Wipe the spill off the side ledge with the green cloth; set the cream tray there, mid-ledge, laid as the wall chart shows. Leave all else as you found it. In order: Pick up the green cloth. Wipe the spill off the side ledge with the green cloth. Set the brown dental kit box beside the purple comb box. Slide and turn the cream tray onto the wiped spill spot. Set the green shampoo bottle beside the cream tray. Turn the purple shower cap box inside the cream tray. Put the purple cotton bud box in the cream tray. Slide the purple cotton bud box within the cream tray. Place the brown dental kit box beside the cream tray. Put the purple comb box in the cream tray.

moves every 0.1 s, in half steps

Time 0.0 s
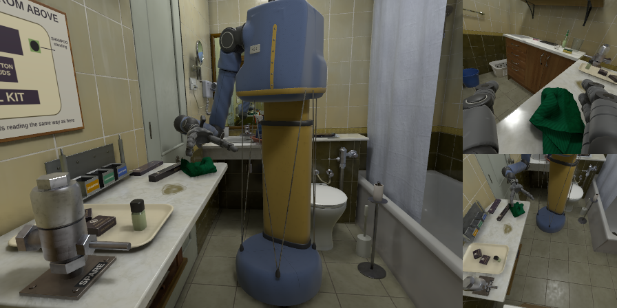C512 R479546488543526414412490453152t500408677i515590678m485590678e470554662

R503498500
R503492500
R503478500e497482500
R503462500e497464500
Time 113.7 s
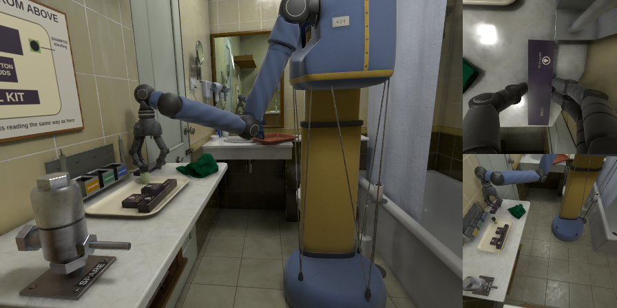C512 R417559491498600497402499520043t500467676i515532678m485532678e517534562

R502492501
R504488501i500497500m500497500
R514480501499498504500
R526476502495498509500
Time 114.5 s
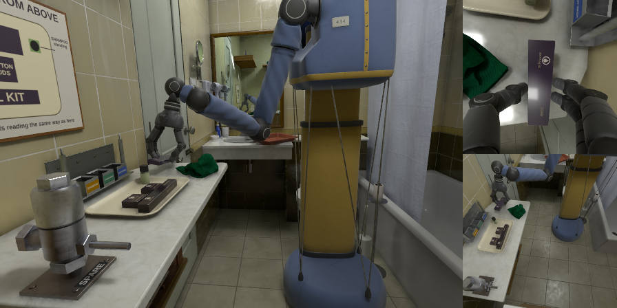C512 R434551490475596486405478521042t500467676i515531678m485532678e533540575

R589472493484500533500
R581462484486498535500
R558440467491498528500e485484582
R532422449495498519500e427470550
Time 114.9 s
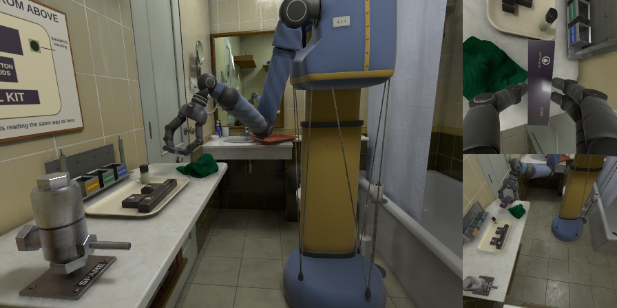C512 R448541484455586478412459522042t500467676i515531678m485532678e539539596

R501420433500498507500e403472481
R478428420502498497500
R465444408502498491500
R463460401501500488500
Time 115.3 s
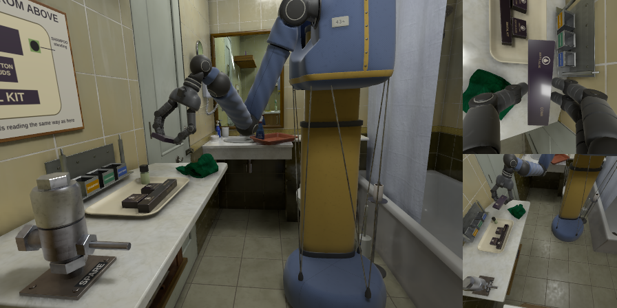C512 R443528467456588479411460521042t500467676i515531678m485532678e518533585

R460474401500500487500
R457486402497500488500
R457498404495502486500
R457506404497502488500
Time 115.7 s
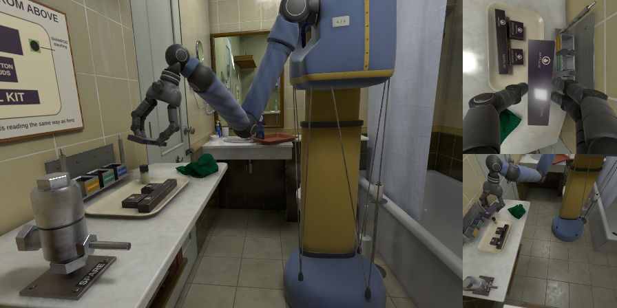C512 R433527445466592479407470523042t500467676i515531678m485532678e514532556

R460518404498500486500
R462530405501500486500
R467546412504498485500
R472560421508496486500
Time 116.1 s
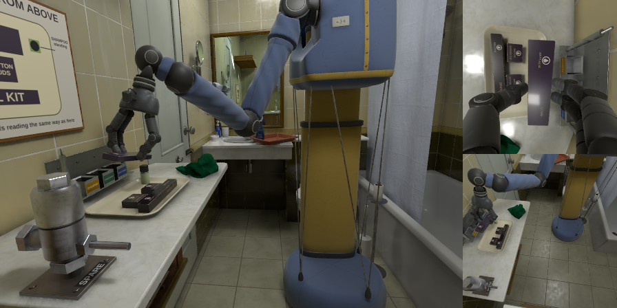C512 R425536425477596481404481521042t500467676i515531678m485532678e514527530

R482572438511494486500
R490576454513494487500
R498560473509496492500
R501538488505496496500
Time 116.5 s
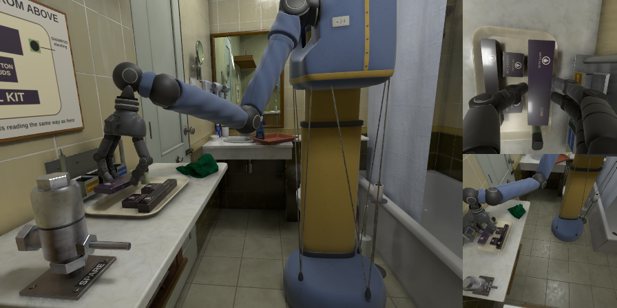C512 R423550415486598489402488516042t500467676i515531678m485532678e514521516

R503518500501498498500
hold
hold
hold
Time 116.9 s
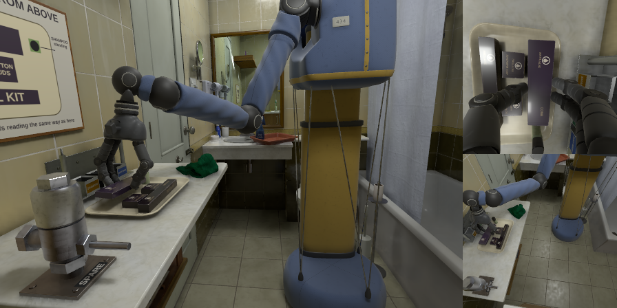C512 R423552415487599489402489516042t500467676i515531678m485532678e515521515

R502504501504500498500
R502512501505502496500
R502518501508504493500
R503522502509504492500
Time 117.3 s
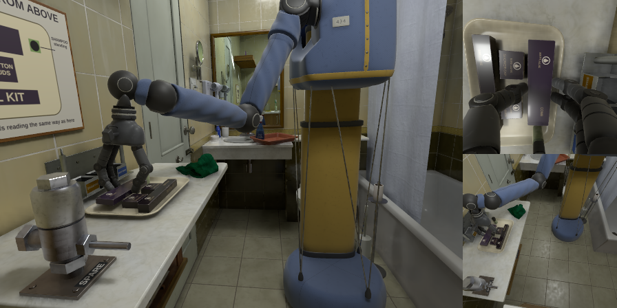C512 R423556415491599494402492517042t500467676i515531678m485532678e513520514

R502516501508502493500
R502512501504502495500
R503504502502502497500
R502500504
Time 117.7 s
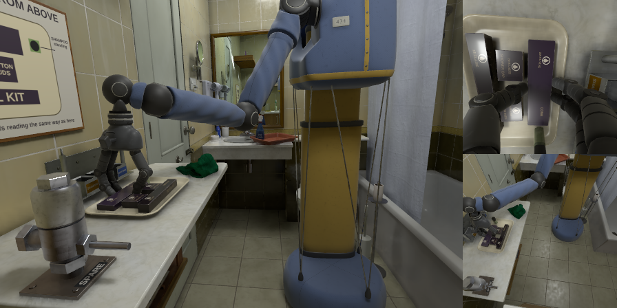C512 R424558415494600498402495518042t500467676i515531678m485531678e511518512

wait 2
Rt500503499m500498500
R502496501t500501500i500499500m500499500
Rt500499500i500501500m500501500
R502494504499500502500t500498500i500502500m500502500
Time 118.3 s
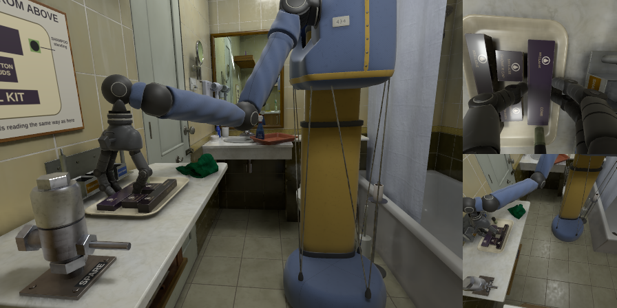C512 R423558415494600498402495518043t500466676i515531678m485531678e511517512

R502486504498500503500t500497500i500504500m500504500
R502476504494500505500t500497500i500504500m500504500
R503468502492500507500t500498500i500504500
R505470504494500505500
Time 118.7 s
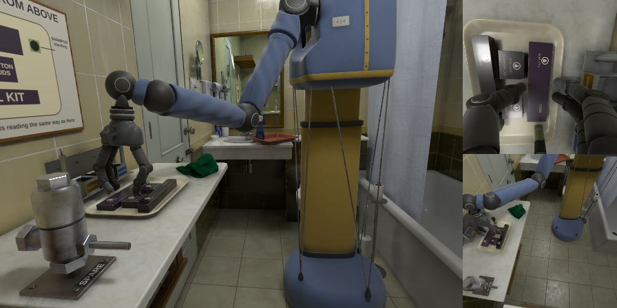C512 R423555415492600495402493518050t500463676i515535678m485535678e512519514

R503480502496500505500
hold
hold
R510490507496502502500t500496500i500504499m500504500
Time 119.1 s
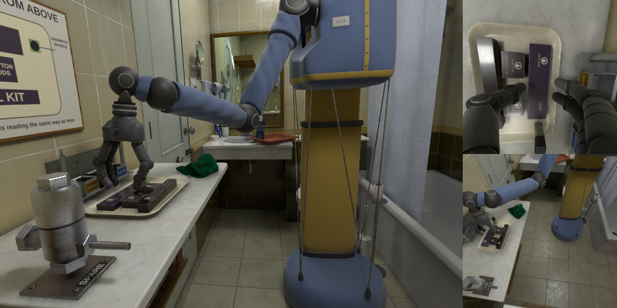C512 R423553415489599492402491518051t500463676i515537678m485536678e512520515

R523482515491504505500
R544470528486506512500i500503500
R558458539481508515500
R568452552476510515500
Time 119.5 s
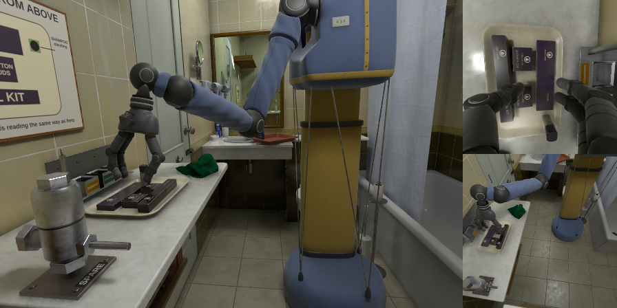C512 R431547420481597483404486524059t500459676i515540678m485539678e520528525

R576454558475512513500
R577456561476512515500
R577458561479512511500
R577458561478514509500
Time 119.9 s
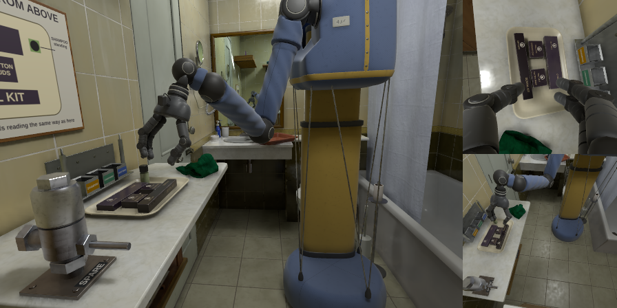C512 R447537432470590468408482535059t500459676i515540678m485540678e533538545

R574458562480514507500
R575458560482514504500
R575456560483514502500
R569458558484514501500
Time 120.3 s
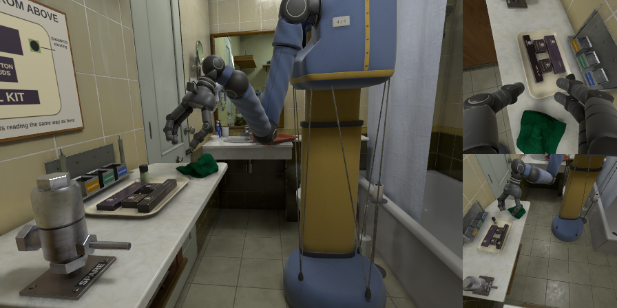C512 R463528445462583458413484547059t500459676i515540678m485540678e538541566

R561462552486510502500
R545472537490506500500
R529482522493504500500
R515490509
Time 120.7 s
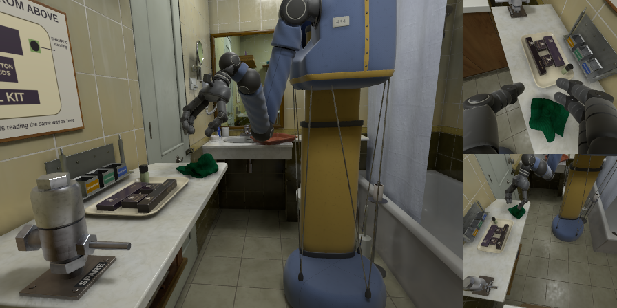C512 R472523453459579454416488553059t500459676i515540678m485540678e537541580

hold
hold
hold
hold
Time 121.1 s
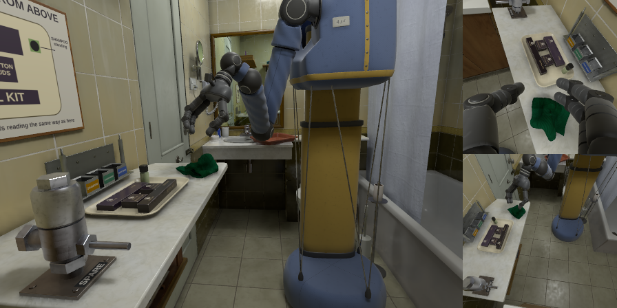C512 R473522453459579454416488554059t500459676i515540678m485540678e537541581

hold
hold
hold
hold
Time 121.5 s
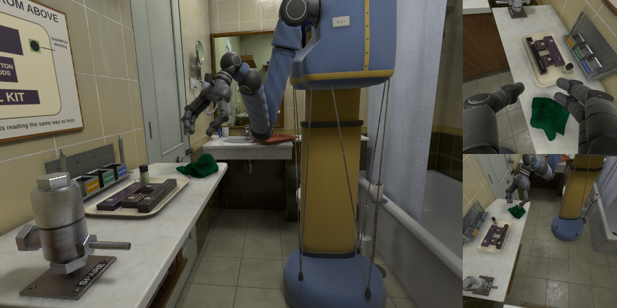C512 R473522454459579454416488553059t500459676i515540678m485540678e537541581

hold
hold
